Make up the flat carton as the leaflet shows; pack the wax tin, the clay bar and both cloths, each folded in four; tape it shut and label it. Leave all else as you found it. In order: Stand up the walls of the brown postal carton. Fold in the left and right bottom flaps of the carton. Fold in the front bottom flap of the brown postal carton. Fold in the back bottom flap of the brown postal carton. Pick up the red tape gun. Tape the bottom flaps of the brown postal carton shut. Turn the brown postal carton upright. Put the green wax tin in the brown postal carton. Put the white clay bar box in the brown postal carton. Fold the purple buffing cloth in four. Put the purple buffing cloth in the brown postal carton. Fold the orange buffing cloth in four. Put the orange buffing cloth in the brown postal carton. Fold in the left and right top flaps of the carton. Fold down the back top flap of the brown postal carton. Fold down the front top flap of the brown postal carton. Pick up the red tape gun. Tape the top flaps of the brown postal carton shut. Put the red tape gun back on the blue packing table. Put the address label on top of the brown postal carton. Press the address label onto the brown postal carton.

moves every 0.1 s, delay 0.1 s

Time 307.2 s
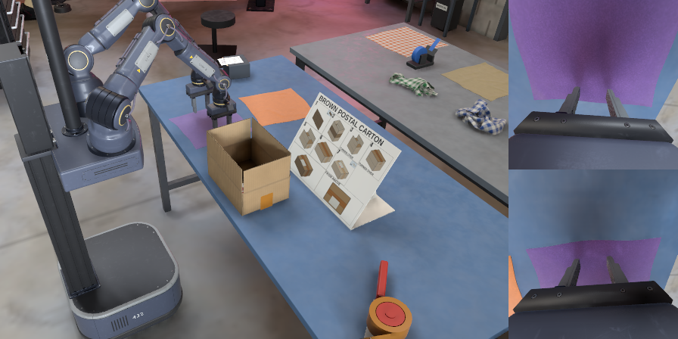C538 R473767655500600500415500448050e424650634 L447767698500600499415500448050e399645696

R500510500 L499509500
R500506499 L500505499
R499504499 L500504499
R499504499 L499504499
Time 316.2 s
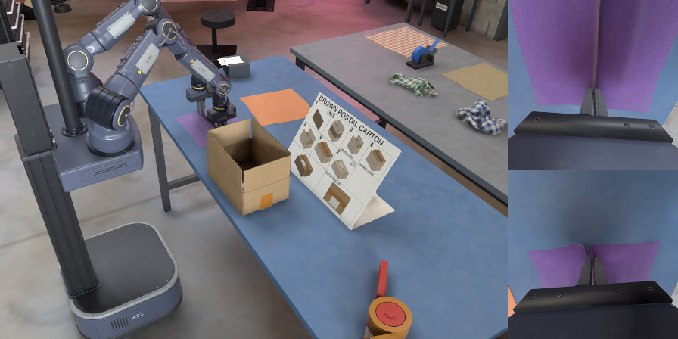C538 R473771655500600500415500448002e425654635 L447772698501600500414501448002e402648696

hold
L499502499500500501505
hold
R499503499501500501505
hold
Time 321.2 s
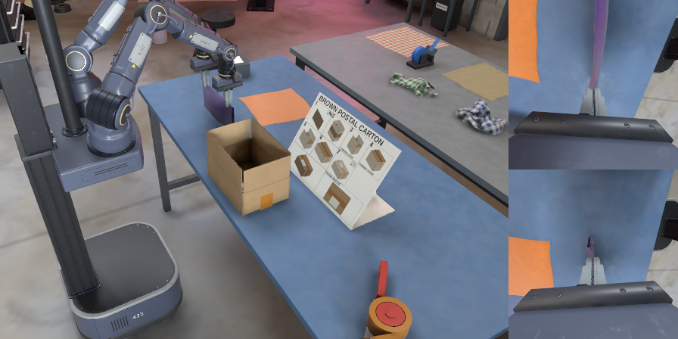C538 R479738659500600500415500448002e420637627 L453738702500600500414500448002e393631688

R498503498501500499500 L498502498501500498500
R495507496502500497500 L496506497502500497500e502497492
R492509496503500495500 L493509496503500496500e499496494
R491508495503500494500 L491509495503500494500e497495494
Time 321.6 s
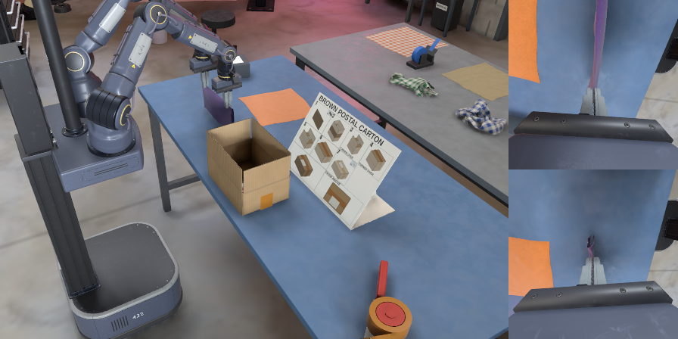C538 R478740659502600501415502448002e419637627 L453739701502600501414502448002e395629682

R491507494503500494500 L491508494504500493500e496494495
R492507494504500494500 L491507494504500494500e497494495
R490509493504500493500 L490508493504500494500
R488510492504501493500 L488509492504500493500
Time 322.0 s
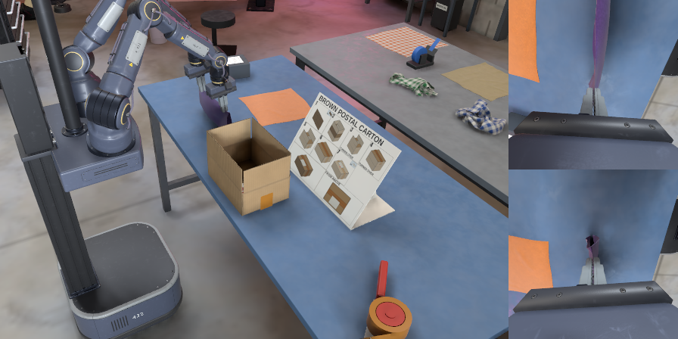C538 R475743657510599506415512448002e415634626 L449743699510599506415512449002e393626679

R486510492504500493500 L486510491504500493500
R486510491505500493500 L486510491504500493500
R487510491504500493500 L487510492504500493500
R487510491504500493500 L486511491505500493500
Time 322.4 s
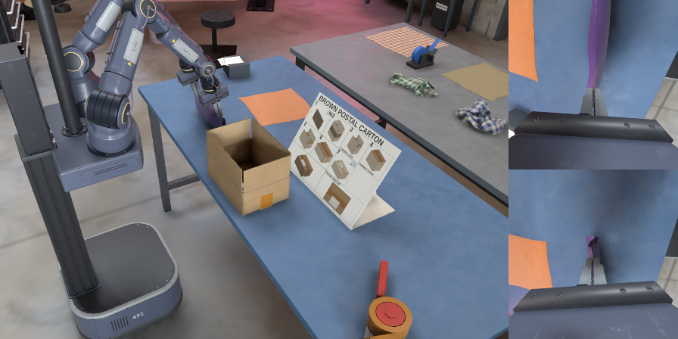C538 R470748654520597512417523449002e412631625 L444747696520597512417523450002e392624676

R487510492504500494500 L487511492505500494500
R488511492504500494500 L488510492504500494500
R489511493504500494500 L489510493504500494500
R489510493504500494500 L489511493504500494500
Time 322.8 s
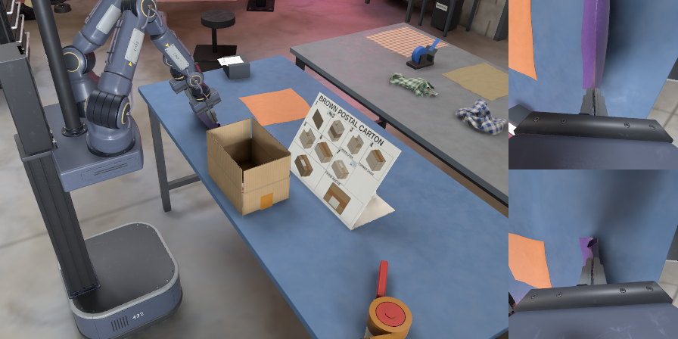C538 R465752651529594517420534451002e413629623 L439752693529594518420534451002e395624668

R490510493504500494500 L490510493504500494500
R489510493504500494500 L489510493504500493500
R489510493504500494500 L489510494504500493500
R489510493504500493500 L489510493504500494500
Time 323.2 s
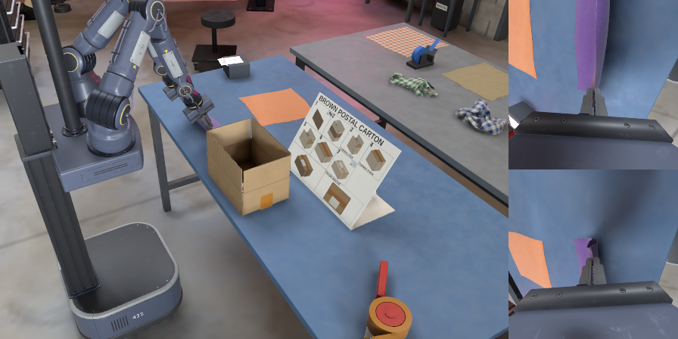C538 R461757648537590522423543453002e420629620 L435757691537590523423544454002e401628660

R489510493504500493500 L489510493504500494500
R489510494504500494500 L490510493503500494500e514517492
R490509494504500495500e514514504 L490509494503500494500e513517497
R490509494503500495500e511515506 L490509495503500495500
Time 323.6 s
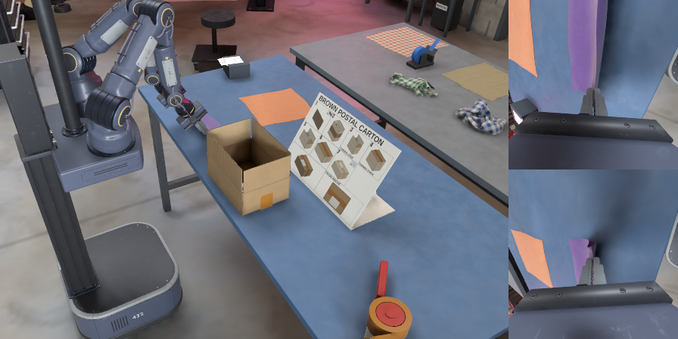C538 R456761645545585527427553456002e426633620 L431761688545585527427553456002e407635654

R490509494503500495500e508517510 L490509494504500495500e514520495
R490509494504500494500 L490509494504500494500e514521501
R490509494504500494500 L489509494503500494500e514521506
R490509494503500495500 L490509494502500495500e511521511
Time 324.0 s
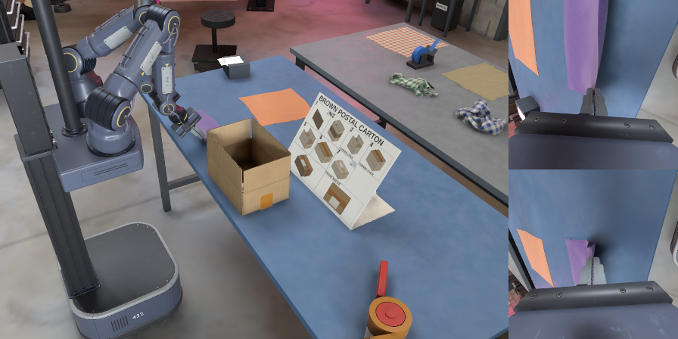C538 R453765643551580531431560459002e430640624 L427765686551580532432560459002e413643653

R493506496 L493506495502500497500e507514510
Le503507506
hold
hold
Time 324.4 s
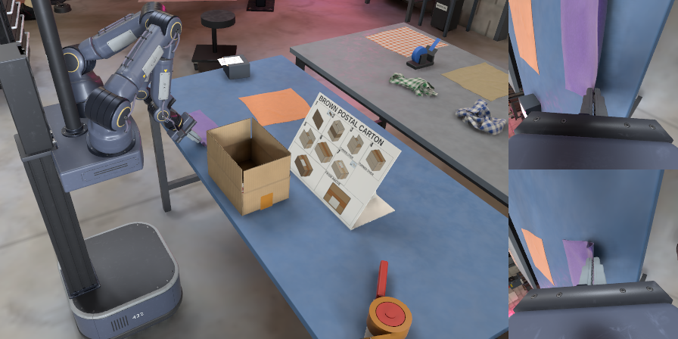C538 R450768642555577533434564460002e430646628 L424768684555576534435564461002e416649656

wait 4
R500500499
hold
hold
hold
R499499500500500499516 L499500500500500500516
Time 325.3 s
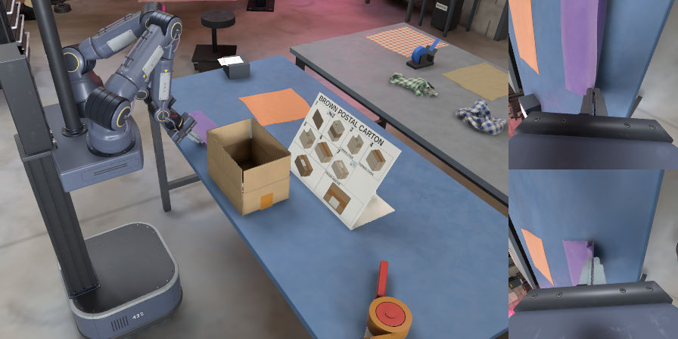C538 R450768641555577533434564460002e430646628 L424768684555577534434564460002e416649656

hold
hold
hold
hold
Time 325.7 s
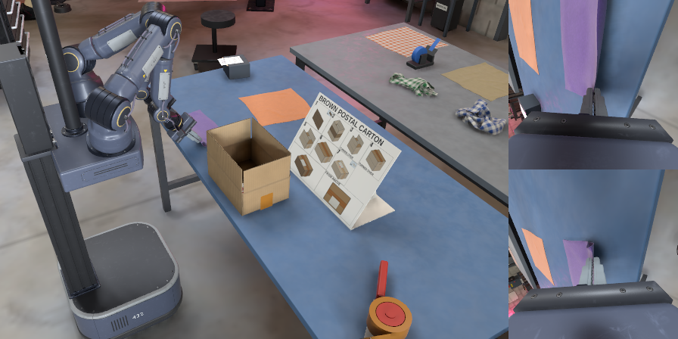C538 R450768642555576533435564460008e430646628 L424768684555577533434564460009e416649656

hold
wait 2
R496497497 L496497497
R492495495 L492494495e498496504
R489494493500500500503 L490493493500500500503e497496504
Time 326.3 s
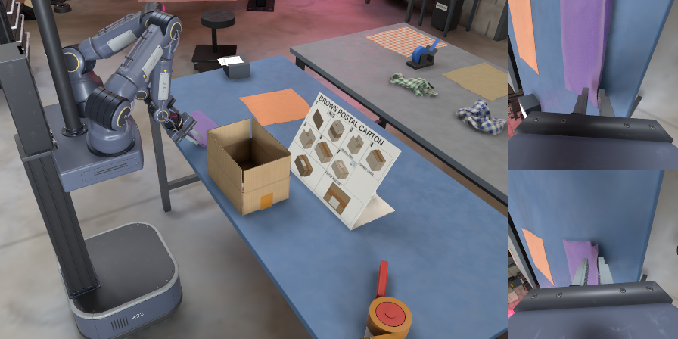C538 R450768641555576533435564460018e429646628 L424768684555577533434564460018e416649656

R490494493500500500504 L489494494500500500504
R490494493 L490494494
R490493495500499500508 L491493494500500500505e497494505
R494489499497494501500 L494489498498500503500
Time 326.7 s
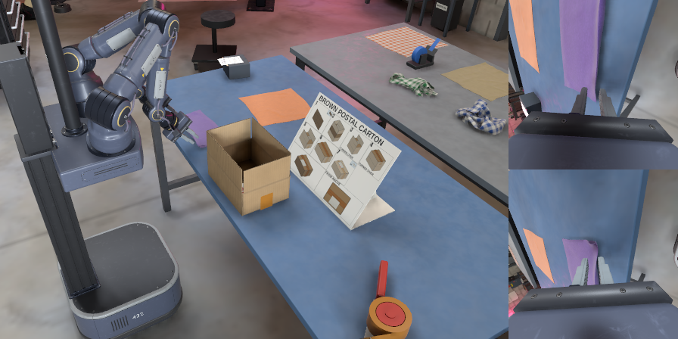C538 R446765639555577533435564460022e428644628 L420765682555577533434564460022e415647657

R499485503494488501505 L497483504496500506504
R501482505492485502500 L500479507495500508500
R501483505492484502504 L500480506495500508505
R501482505492484502500 L500480506495500508500
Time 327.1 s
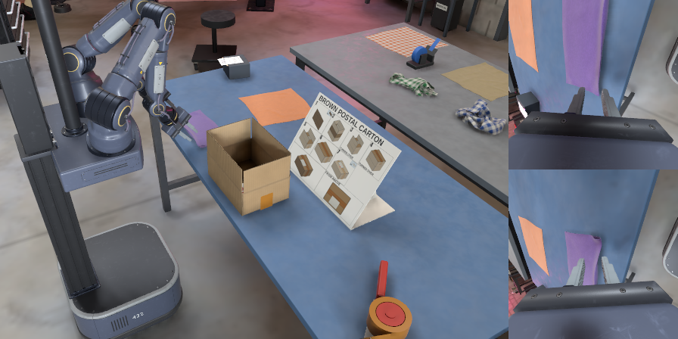C538 R445760639549580535440560447031e426636622 L418759683549582530430557458031e407635661

R502482505492484502505 L500480507495500509504
R502482505493485502500 L500479507495500509500
R501484506493485502500 L500480507495500508500
R500489508492485502500 L500484509496500507500
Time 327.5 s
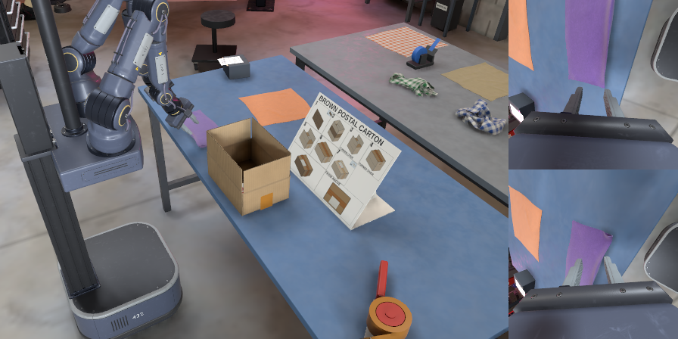C538 R446753642538585536453551428040e423625613 L419751686539589523424545454040e392621664

R500494511492485502504 L500488513497500506500
R501498513493486501500 L501491514497500505500
R501498513493486501500 L501491515497500505503
R500498512493485502500 L501491515497500505500
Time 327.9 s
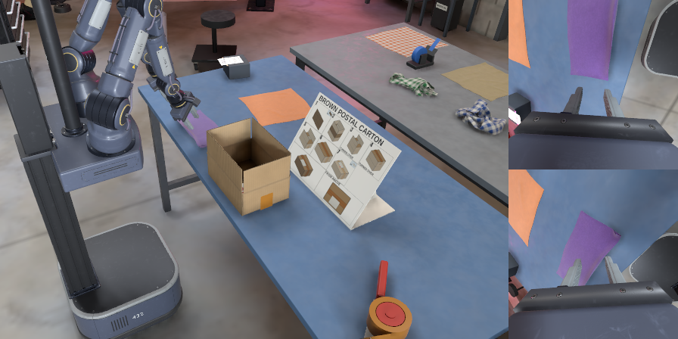C538 R446750646529590534468542415044e419621610 L419745690531593518420536452040e383615668

R499498512493486502504 L501491514497500505504
R500498512493486502500 L502491513497500504500
R500498512493485502500 L501490514497500505505
R500498512493486502500 L501490514498500505500
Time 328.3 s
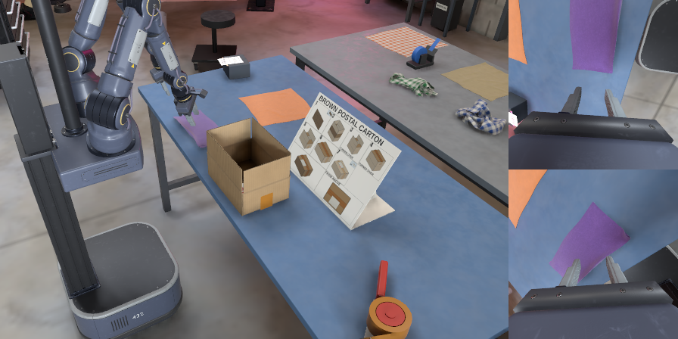C538 R446749652520594529486532406048e418621611 L420742697524596514418528451044e378614673

R500498512493486501504 L502490514498500505500
R500498512493486501500 L501491514497500505500
R500498512493485502500 L501491514497500505500
R500498512493485502500 L501490514497500505503
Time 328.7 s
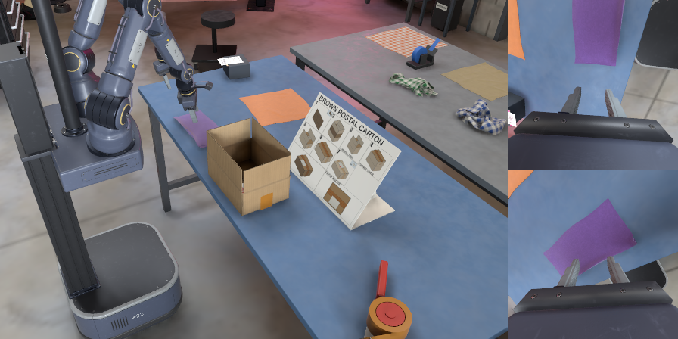C538 R446748657512597522506522403052e418623613 L421738703517598510416520450045e375614676

R501497511493485502504 L502490514497500505500
R501497511493486502500 L501490514497500505500
R501498512492486502500 L501490514497500505500
R501498512492485501500 L501490514497499505500
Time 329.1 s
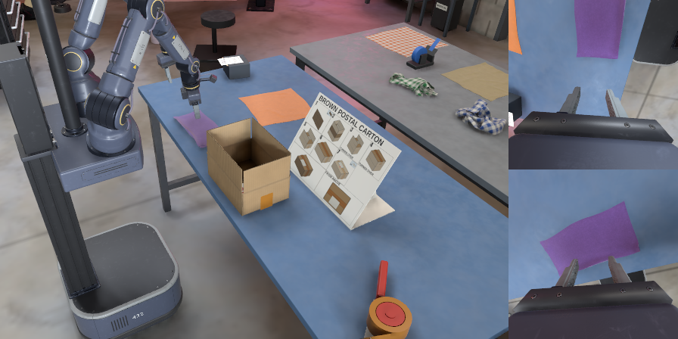C538 R447748662505599514526512404056e420625615 L421734709510599506415511449048e375614679

R501498511493485501504 L501490514497500505500
R501497511493485502500 L501490514497500505503
R501497510494487502500 L502491512498500504500
R500498507496492501500 L501494507
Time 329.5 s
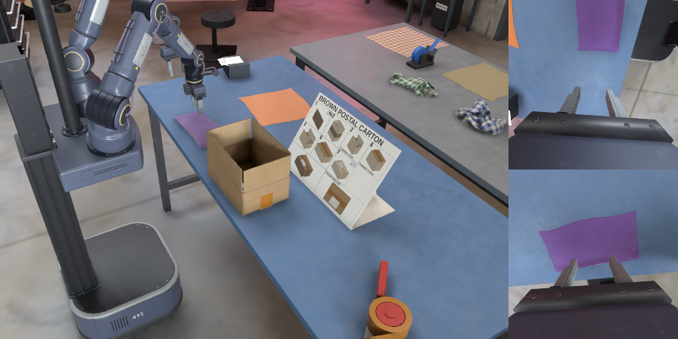C538 R448747667501600504545503411060e422630619 L422730715502600501414503448048e376616682

L500497502500500501500
L499499499
hold
hold
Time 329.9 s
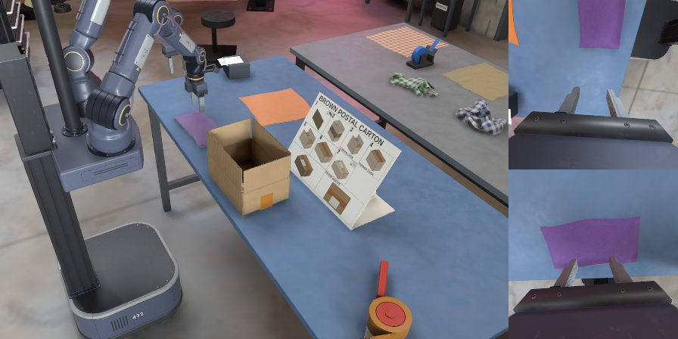C538 R448747669500600500552500414060e422631621 L422729717500600500414500448051e376617683

hold
R501516500500499500500
R502533501500498500500
R502543501
R502540502501499500500
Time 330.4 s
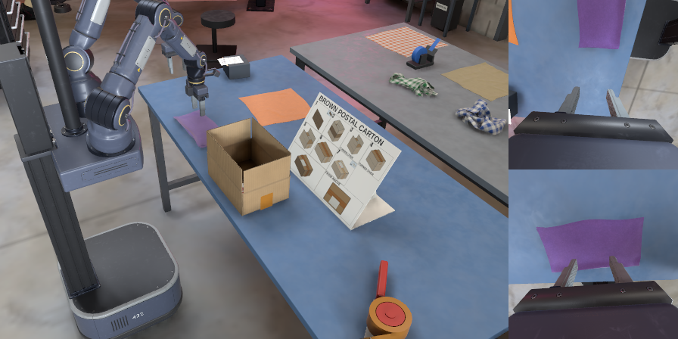C538 R448753669500600500553500415060e424636624 L422729717500600500414500448051e376617683

R501530501501499500500
R500518500
R499512499
R499512499
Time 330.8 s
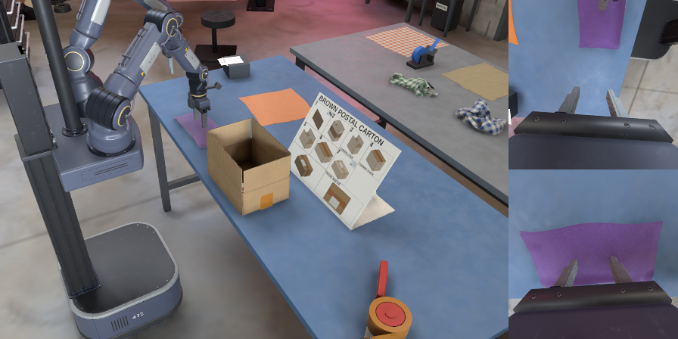C538 R449766670500600500554500416060e427645629 L422729717500600500414500448051e376617683

R500509499
R500507499
R500505499
R499504499
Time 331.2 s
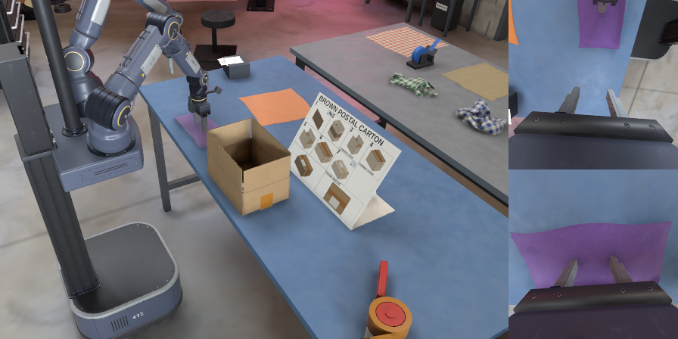C538 R449771670500600500554500416060e428648630 L422729717500600500414500448051e376617683

hold
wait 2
R499502499500500500496
hold
hold
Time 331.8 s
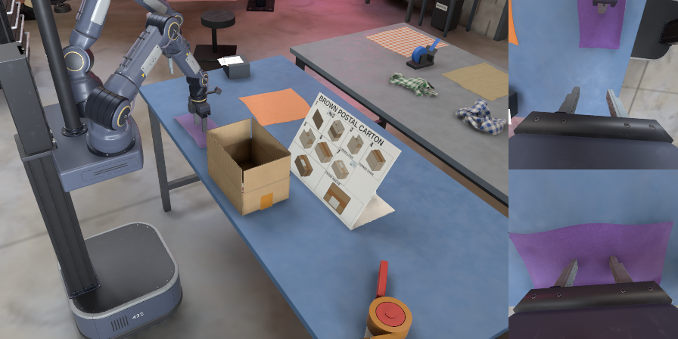C538 R449771670500600500554500416060e428648631 L422729717500600500414500448051e376617683

hold
hold
hold
R499502498500500500496
hold
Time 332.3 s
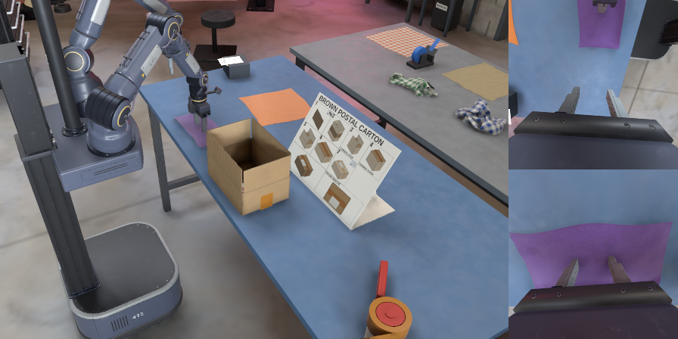C538 R449771670500600500554500416056e428648631 L422729717500600500414500448051e376617683

R499502498500500500496
hold
R499502498500500500497
hold
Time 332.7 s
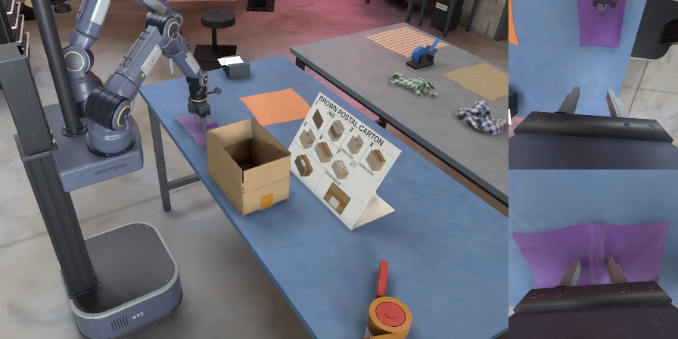C538 R449771670500600500554500416049e427648631 L422729717500600500414500448051e376617683

R499502498500500500496
hold
R499503498500500500496
hold
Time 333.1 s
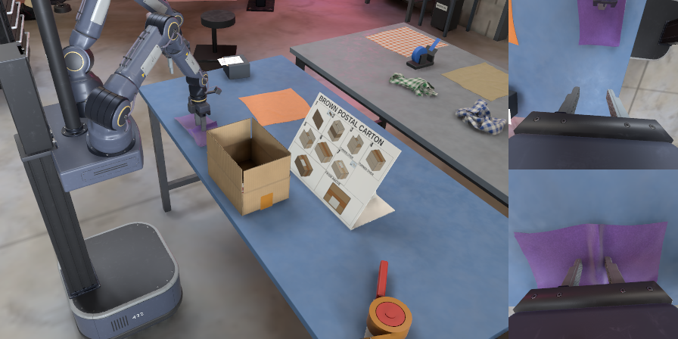C538 R449771670500600501554500416042e427648631 L422729717500600500414500448051e376617683

R499502498500500500496
hold
R499503498499500501497
hold
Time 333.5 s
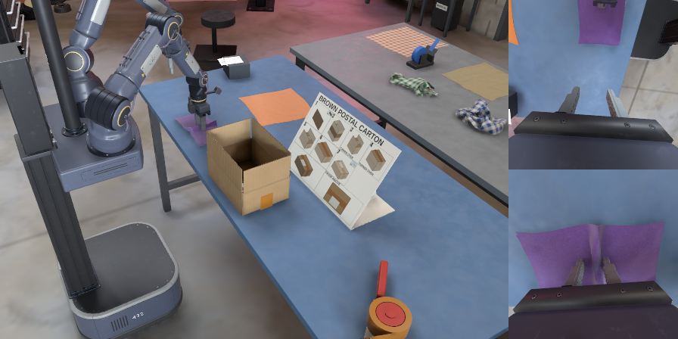C538 R449771670501600501554500416035e427648631 L422729717500600500414500448051e376617683

R499502498500500500500
R499502498500500500496
R499503498500500500500
hold
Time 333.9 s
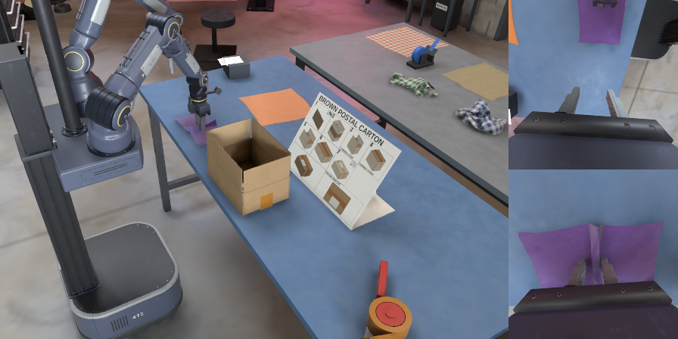C538 R449771670500600500554500416028e428648631 L422729717500600500414500448051e376617683

hold
R499503498500500500496
hold
hold
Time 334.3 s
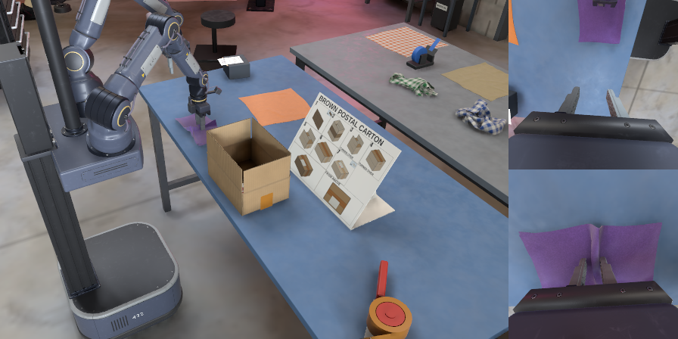C538 R449771670500600500554500416025e428648631 L422729717500600500414500448051e376617683

hold
R499503498500500500496
hold
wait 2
R499503498500500500496
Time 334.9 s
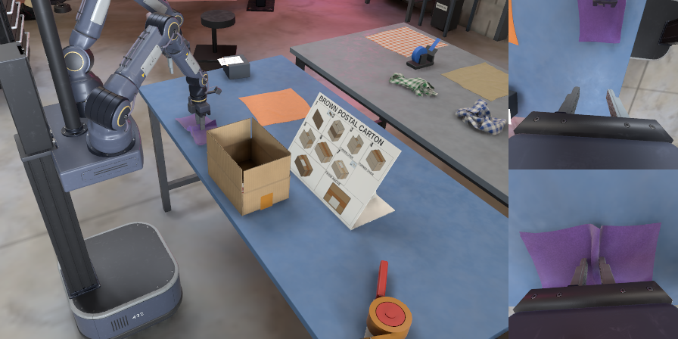C538 R449771670500600501554500416021e428648631 L422729717500600500414500448051e376617683

hold
hold
hold
R499503498499500500496
hold
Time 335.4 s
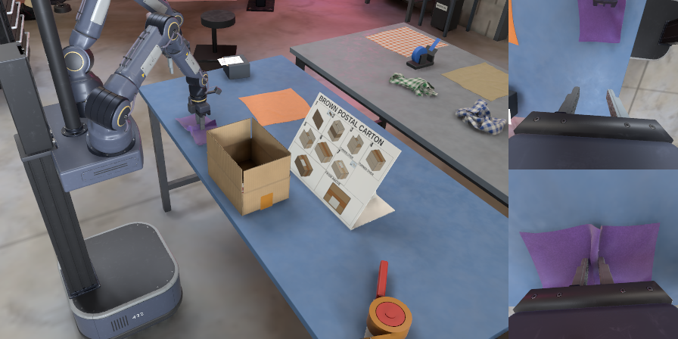C538 R449771670500600501554500416018e427648631 L422729717500600500414500448051e376617683

hold
hold
R499503499500500500495
hold
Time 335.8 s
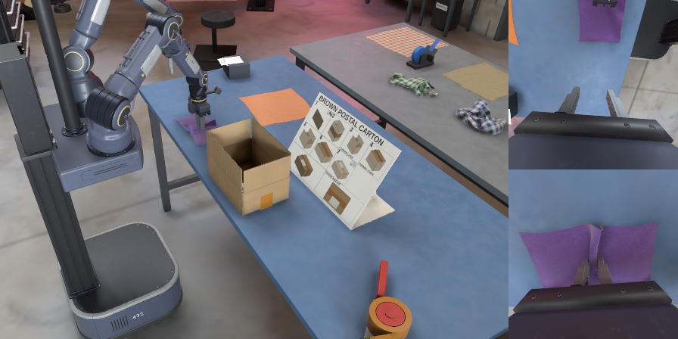C538 R449771670500600500554500416015e427648631 L422729717500600500414500448051e376617683

R499503498500500500497
hold
R499503498500500500497
hold
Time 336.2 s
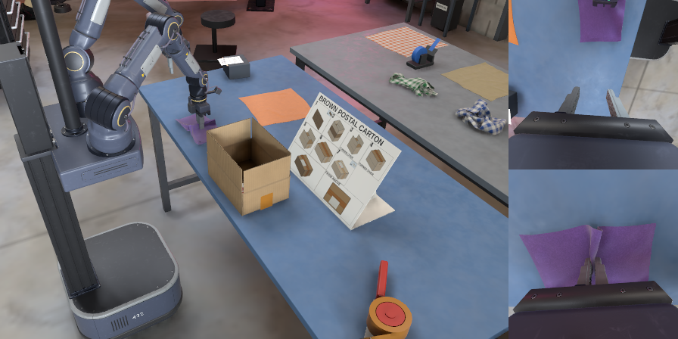C538 R449771670500600500554500416006e427648631 L422729717500600500414500448051e376617683

hold
hold
hold
R499503498500500500505
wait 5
R499499498
R499495498
R499492499
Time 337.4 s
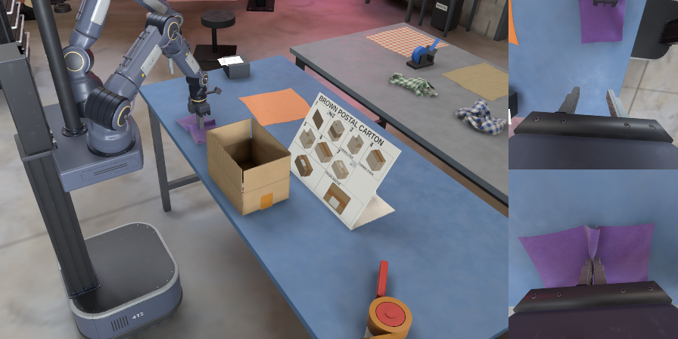C538 R449771670500600500554500416003e427648631 L422729717500600500414500448051e376617683

R499490499
R499486499
R500483499
R500481499
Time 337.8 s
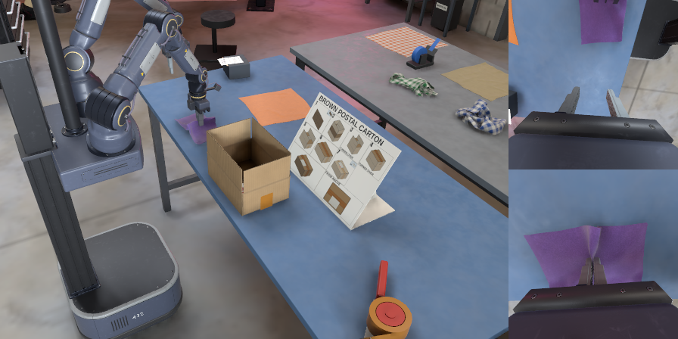C538 R448766670500600500554500416003e426645629 L422729717500600500414500448051e376617683

R500482499
R500481499
R499483498
R499488499
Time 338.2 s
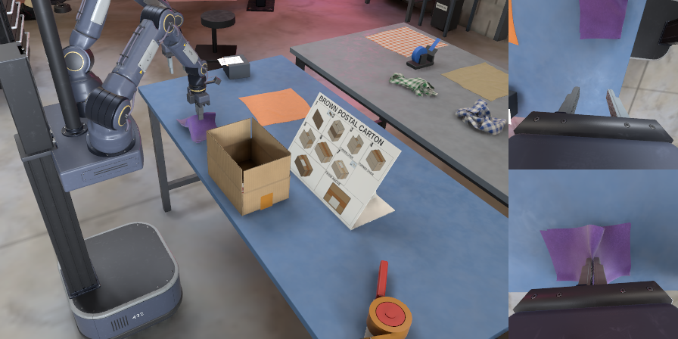C538 R449759670500600500554500416003e425640627 L422729717500600500414500448051e376617683

hold
R500499499
hold
hold
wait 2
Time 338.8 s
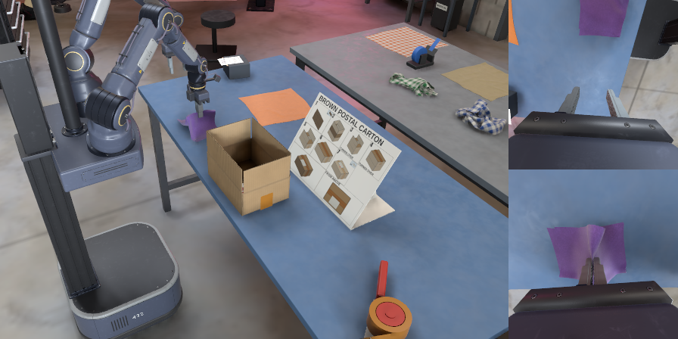C538 R449757670500600500554500416003e425638625 L422729717500600500414500448051e376617683

hold
R500500498
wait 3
R499490499
R499482499
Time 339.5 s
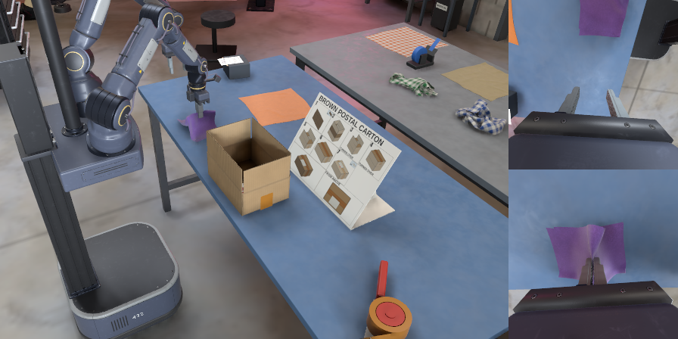C538 R449757670500600500554500416003e425638625 L422729717500600500414500448051e376617683

R500478499
R500479499
R500478499
R499478499
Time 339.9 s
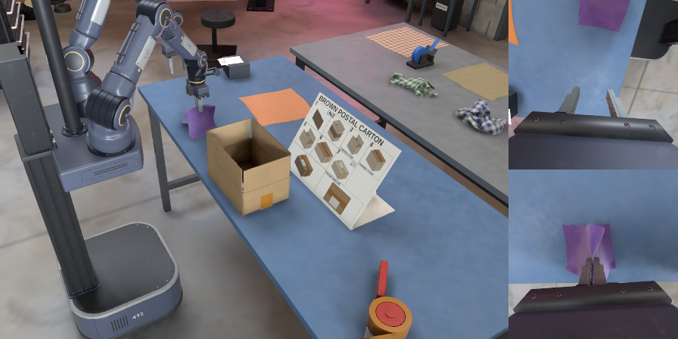C538 R449750670500600500554500416003e423634622 L422729717500600500414500448051e376617683

R499479499
R500478499
R500478499
R500480499
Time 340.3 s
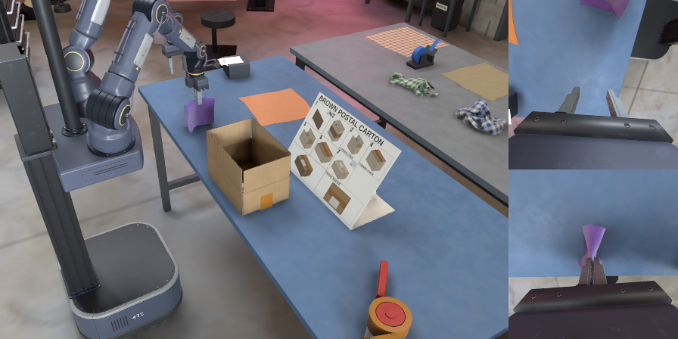C538 R449741670500600500554500416003e422629618 L422729717500600500414500448051e376617683

R499487499
hold
hold
hold
